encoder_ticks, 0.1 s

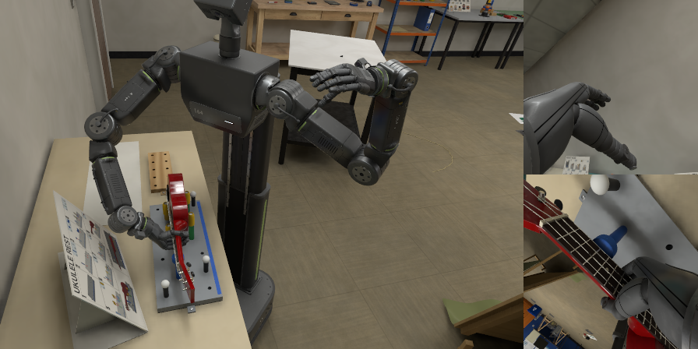R joints 59 19 -108 67 138 -57 62, 353 49 968, -70 71 4, 3 8 -100, 1, tips 13 33 102, 17 50 103, 4 42 104, -11 46 101, -23 57 91. L joints 0 63 74 120 115 -75 19, 312 383 1544, 56 -64 -53, -66 4 -75, 81, tips 13 10 103, 18 -89 104, 3 -90 105, -11 -90 102, -24 -88 86. Torso joints 935. Base. Camera 1020 595 1844, -74 -34 -58, -47 88 9
2723,2260,818,2814,3617,1400,2750,1,13,33,102,17,50,103,4,42,104,-11,46,101,-23,57,91,2044,2762,2890,3415,3356,1200,2266,81,13,10,103,18,-89,104,3,-90,105,-11,-90,102,-24,-88,86,935,0,0,2048

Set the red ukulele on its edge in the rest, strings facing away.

2719,2262,820,2817,3610,1411,2740,0,14,54,93,17,41,101,4,40,103,-10,44,100,-23,54,91,2044,2762,2890,3415,3356,1200,2266,81,13,10,103,18,-89,104,3,-90,105,-11,-90,102,-24,-88,86,935,0,0,2048
